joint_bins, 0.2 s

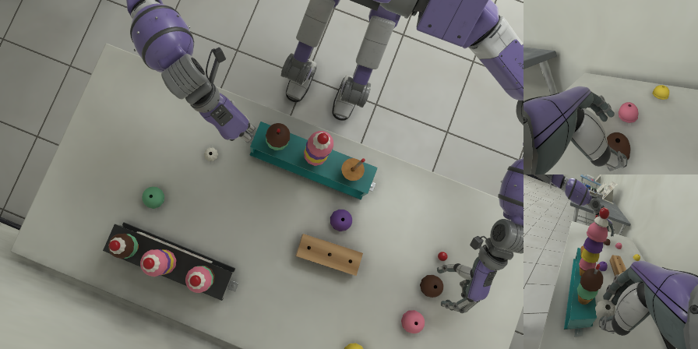R joints 95 61 -54 117 100 -72 -7, 440 -143 971, -15 8 -99, 48 88 0, 27, tips 15 24 124, 24 65 126, 6 66 125, -10 41 57. L joints 72 68 -52 68 96 -29 26, 607 466 813, 28 -50 -82, -87 -50 0, 65, tips 15 -7 125, 24 -87 125, 6 -88 125, -10 -40 66. Torso joints 374. Base. Camera 695 16 2256, -12 -5 -99, -37 93 0

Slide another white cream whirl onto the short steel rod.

149 96 118 111 132 114 123 33 128 128 128 128 128 128 128 128 128 128 128 128 128 129 128 129 128 128 129 175 128 128 128 128 128 128 128 128 128 128 128 128 127 128 128 128
